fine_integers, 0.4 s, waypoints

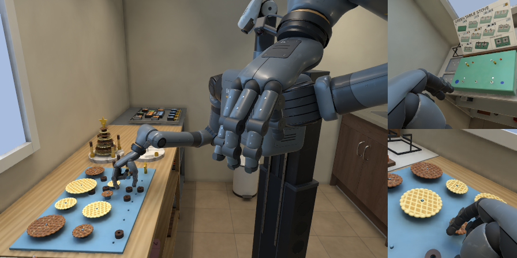R 478 -250 68, 4 33 -94, 97 -24 -4, 30, tips 17 14 124, 26 77 125, 6 44 75, -13 40 67. L 393 441 476, 0 0 -100, -94 -34 0, 96, tips 17 13 122, 29 -106 123, 6 -107 125, -18 -107 121. Base. Camera 599 706 596, -38 -87 -30, -92 40 1
47814,-25032,6791,-22745,-17679,-3516,3020,1703,1381,12364,2628,7704,12476,560,4398,7495,-1310,4029,6695,39315,44097,47590,-25711,18022,6,9600,1686,1264,12196,2906,-10598,12349,560,-10690,12459,-1799,-10702,12099,0,0,0

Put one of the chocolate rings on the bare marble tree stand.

48072,-23644,3875,-22771,-17684,-3556,1915,1692,1752,12369,2618,7396,12476,560,4385,7547,-1310,4029,6595,39313,44096,47585,-25712,18022,6,9600,1683,1263,12196,2906,-10597,12349,560,-10689,12459,-1799,-10703,12099,-12,0,0
